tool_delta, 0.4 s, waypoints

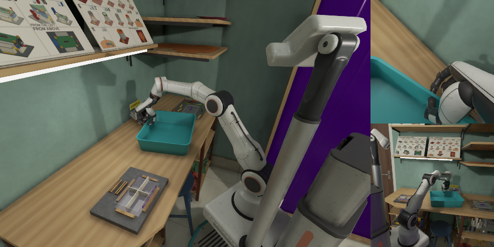R -223 587 996, 15 99 -3, -98 15 16, 0, tips 26 54 154, 29 73 157, 9 62 90, -14 58 81, -31 59 73. Base. Camera 652, 2 49 87, 100 -4 0

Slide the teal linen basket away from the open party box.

R522488501501499489500t500514493i500487492m500501499r499503498l500500499 B500500500
